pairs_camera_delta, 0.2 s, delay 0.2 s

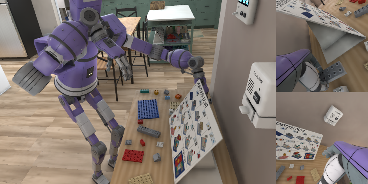R -77 -80 793, 7 85 52, 79 27 -55, 96, tips 15 -12 123, 21 106 124, 4 106 125, -13 107 122. L 365 48 1167, 23 74 63, -6 -63 77, 15, tips 16 -27 124, 15 -70 125, 6 -44 63, -10 -42 56. Base. Camera 761, -7 -85 -52

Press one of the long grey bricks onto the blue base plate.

R: position x=+0 y=+0 z=+0 | L: position x=-26 y=-96 z=-7 rotation rx=+0.2 ry=+4.9 rz=-0.3 grip=-15 thumb thumb_x=+0 thumb_y=-12 thumb_z=-3 index index_x=+2 index_y=+13 index_z=-3 middle middle_x=+0 middle_y=-1 middle_z=-1 ring ring_x=+0 ring_y=-1 ring_z=-1 | base forward=+0 left=+0 turn_left=+0.0
